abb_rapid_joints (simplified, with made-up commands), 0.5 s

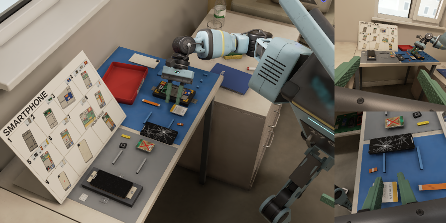R joints -27 42 71 116 -75 75 -54, 279 -554 61, 57 36 -74, 53 -85 0, 28. L joints 54 29 -2 135 -81 68 -29, 411 107 252, 17 -98 -7, -98 -16 -9, 110. Torso joints 315. Base. Camera 986 257 1081, -45 -54 -71, -76 65 -1
T_ROB_R: MoveAbsJ [-27.0,42.1,71.3,115.7,-75.2,75.0,-53.8], v10, fine, tool0;
T_ROB_R: g_MoveTo 27.8;
T_ROB_L: MoveAbsJ [54.3,28.8,-1.8,134.6,-81.1,68.3,-29.3], v10, fine, tool0;
T_ROB_L: g_MoveTo 110.0;
Set_torso [315.3];
Set_base [0.0,0.0,0.0];

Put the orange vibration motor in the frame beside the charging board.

T_ROB_R: MoveAbsJ [-26.5,43.7,63.8,125.1,-80.3,69.5,-47.7], v150, fine, tool0;
